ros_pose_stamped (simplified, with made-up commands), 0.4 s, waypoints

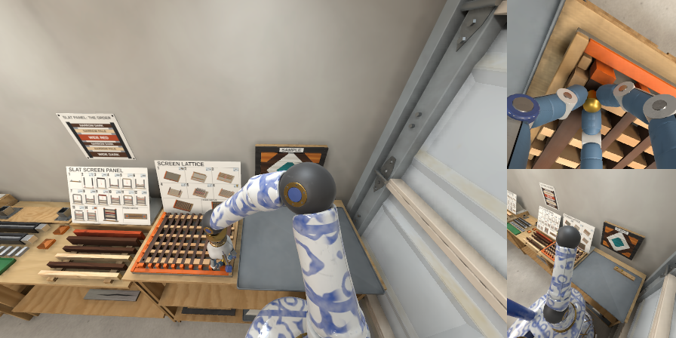R 344 287 61, 1 0 -100, 0 100 0, 10, tips 0 -12 146, 12 7 146, -11 7 146. Base. Camera 27 154 747, 80 3 -60, 4 -100 0
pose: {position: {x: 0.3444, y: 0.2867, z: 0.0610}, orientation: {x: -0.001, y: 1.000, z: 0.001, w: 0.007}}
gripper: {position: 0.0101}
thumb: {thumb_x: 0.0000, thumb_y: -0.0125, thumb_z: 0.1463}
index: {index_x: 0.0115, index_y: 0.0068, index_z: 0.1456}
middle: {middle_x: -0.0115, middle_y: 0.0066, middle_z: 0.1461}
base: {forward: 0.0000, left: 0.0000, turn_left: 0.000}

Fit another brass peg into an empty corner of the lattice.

pose: {position: {x: 0.3445, y: 0.2868, z: 0.0577}, orientation: {x: -0.001, y: 1.000, z: 0.001, w: 0.007}}
gripper: {position: 0.0000}
thumb: {thumb_x: 0.0000, thumb_y: -0.0050, thumb_z: 0.1423}
index: {index_x: 0.0035, index_y: 0.0013, index_z: 0.1411}
middle: {middle_x: -0.0025, middle_y: 0.0006, middle_z: 0.1411}
base: {forward: 0.0000, left: -0.0001, turn_left: 0.000}
